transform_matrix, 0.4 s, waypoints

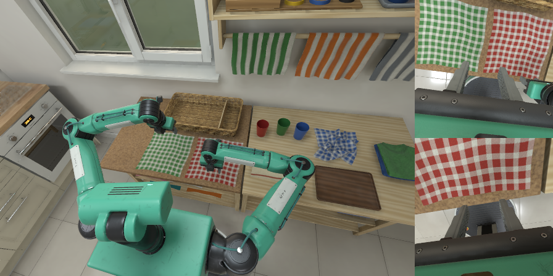R 448 -71 120, 0 1 -100, 0 -100 -1, 51. L 509 137 344, 30 0 -95, -3 -100 0, 49. Base. Camera 19 -242 1038, 55 22 -80, 22 -97 -11
right matrix: 1.000 -0.004 0.004 0.448 -0.004 -1.000 0.006 -0.071 0.004 -0.006 -1.000 0.120; gripper: 0.051
left matrix: 0.954 -0.025 0.299 0.509 -0.025 -1.000 -0.005 0.137 0.299 -0.003 -0.954 0.344; gripper: 0.049
base: 0.000 0.000 0.000

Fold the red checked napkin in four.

right matrix: 1.000 -0.004 0.004 0.448 -0.004 -1.000 0.006 -0.060 0.004 -0.006 -1.000 0.103
left matrix: 0.927 -0.254 0.277 0.520 -0.262 -0.965 -0.010 0.128 0.270 -0.063 -0.961 0.332
